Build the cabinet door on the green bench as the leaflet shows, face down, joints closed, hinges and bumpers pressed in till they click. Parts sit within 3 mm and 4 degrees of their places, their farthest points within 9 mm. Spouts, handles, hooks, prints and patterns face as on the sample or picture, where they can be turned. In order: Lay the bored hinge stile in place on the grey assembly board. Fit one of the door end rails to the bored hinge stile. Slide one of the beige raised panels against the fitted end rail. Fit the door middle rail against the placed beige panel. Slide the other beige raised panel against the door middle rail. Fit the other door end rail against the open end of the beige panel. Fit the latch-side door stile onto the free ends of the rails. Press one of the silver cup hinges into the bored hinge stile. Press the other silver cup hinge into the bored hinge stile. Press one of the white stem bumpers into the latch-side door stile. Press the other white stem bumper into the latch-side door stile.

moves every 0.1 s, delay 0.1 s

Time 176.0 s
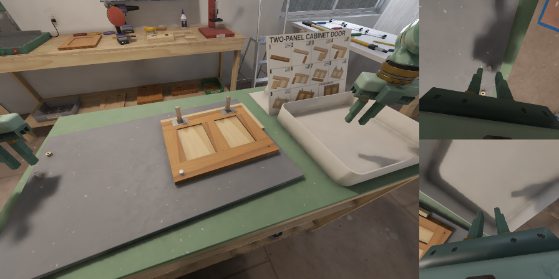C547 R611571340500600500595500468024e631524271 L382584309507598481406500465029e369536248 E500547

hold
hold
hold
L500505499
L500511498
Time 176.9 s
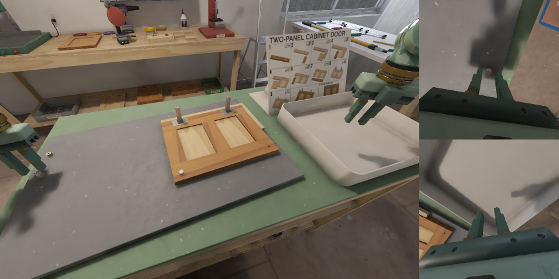C547 R611572340500600500595500468024e631524271 L382593309507598481406500465029e369537248 E500547

hold
L500501500500500500500
L500499500
L500499500500500500471
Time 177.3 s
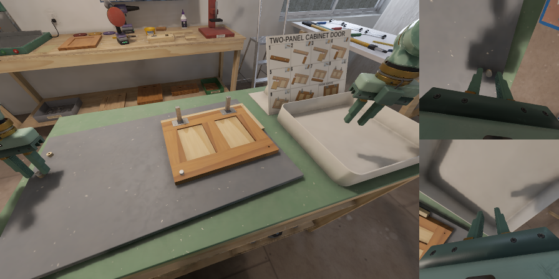C547 R611572340500600500595500468024e631524271 L382594309507598480406500466029e369537248 E500547

hold
hold
hold
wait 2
R500495499 L501492499
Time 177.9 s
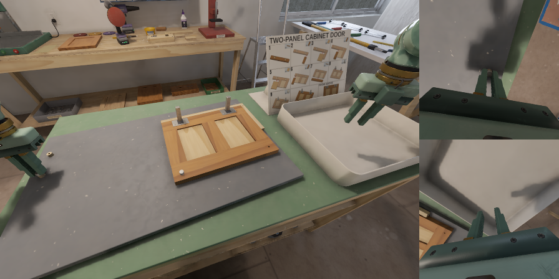C547 R611572340500600500595500468024e631524271 L382594309507598480406500466010e369537248 E500547

R500491499 L504483500500498500500
L519475502500495500500
R500497500 L536474504500491500500
L551482506500487500500
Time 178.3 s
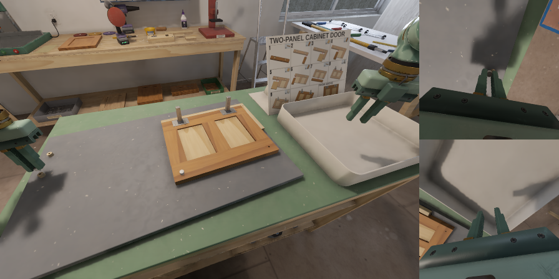C547 R611569340500600500595500467024e631523271 L390586310508598482409500460010e370536250 E500547

L559493508499484500500
L563499508499483500500
L564500508500483499500e511495527
L564499508500483499500e514493530
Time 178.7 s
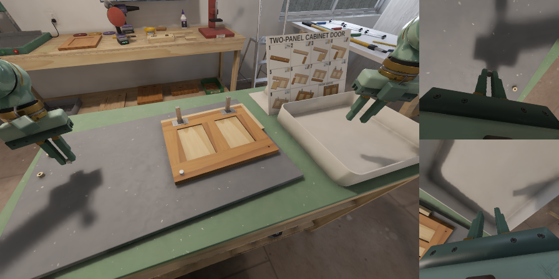C547 R611569340500600499595500468024e631523271 L415584314512598483420499439010e373534260 E500547

L564499508500483499500
L564500508500483499500
L564500508501483499500
L565500509501483500500
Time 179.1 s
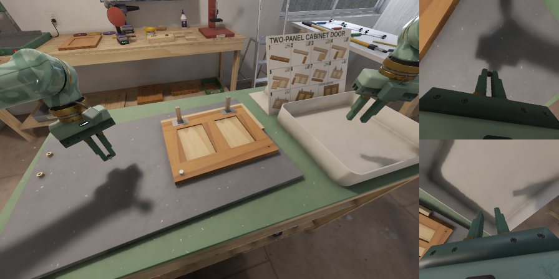C547 R611569340500600500595500468024e631523271 L441584317516598487437499422010e381532274 E500547

L565500509500483500500
L565500509500483499500
R500500499 L564500509501483499500
L564499509501483499500e543490532
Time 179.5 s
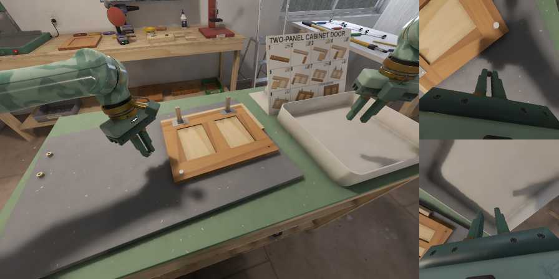C547 R611569340500600500595500468024e631523271 L468584321518598491458499409010e396530289 E500547

L565499509501483499500
L565499509501483499500
L564500508501483499500
L564500509501483499500
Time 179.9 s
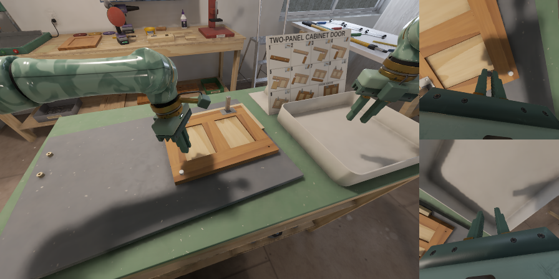C547 R611569340500600500595500468024e631523271 L494584324520598496481499402010e416525301 E500547

L565500509501483499500
L565500509501483500500
L564499509501483500500
L564499509501482499500
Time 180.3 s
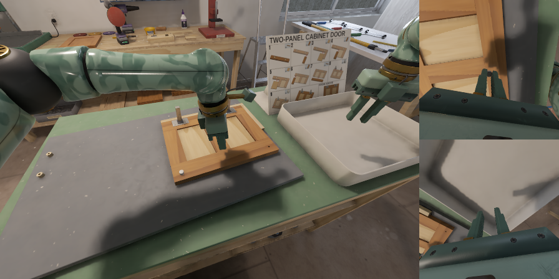C547 R611569340500600500595500468024e631523271 L521584328519598500505499400010e442523306 E500547

L564499509501483499500
L559500509501485499500
L552500508501486499500e557503487
L541500506501489499500e545501485
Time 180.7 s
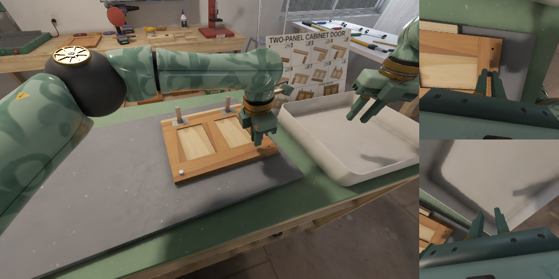C547 R611569340500600500595500468024e631523271 L545584332519598504527499404010e467524302 E500547

L529499504502492499500e533502488
L516501503
L505505502501498499500
L500505502
